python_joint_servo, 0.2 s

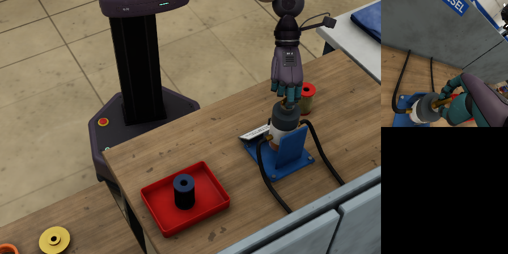R joints -18 51 32 68 -66 56 82, 644 325 244, 0 0 -100, 98 -21 0, 15, tips 11 33 123, 23 56 123, 8 69 126, -10 40 61, -21 40 55. Torso joints 751. Camera 1494 -103 1238, -63 12 -77, 22 98 -2
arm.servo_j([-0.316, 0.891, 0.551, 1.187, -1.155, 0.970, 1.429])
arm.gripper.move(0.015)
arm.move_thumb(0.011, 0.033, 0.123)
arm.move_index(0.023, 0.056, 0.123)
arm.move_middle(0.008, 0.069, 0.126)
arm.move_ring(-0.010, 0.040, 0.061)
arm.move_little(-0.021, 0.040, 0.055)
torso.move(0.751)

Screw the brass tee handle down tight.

arm.servo_j([-0.398, 0.935, 0.496, 1.076, -1.110, 1.149, 1.591])
arm.gripper.move(0.001)
arm.move_thumb(0.018, 0.039, 0.121)
arm.move_index(0.023, 0.060, 0.124)
arm.move_middle(0.006, 0.060, 0.123)
arm.move_ring(-0.010, 0.040, 0.059)
arm.move_little(-0.021, 0.040, 0.053)
